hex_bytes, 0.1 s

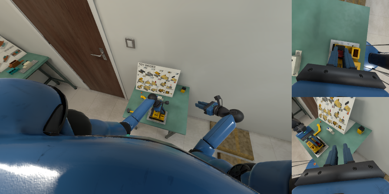R 399 667 318, -43 65 63, 83 0 56, 21. L 157 850 330, 48 87 -15, -30 0 -95, 19. Base. Camera 933, 0 87 50, 100 0 0

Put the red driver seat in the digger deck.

800800800800800800C71800800800800800800E68800800800
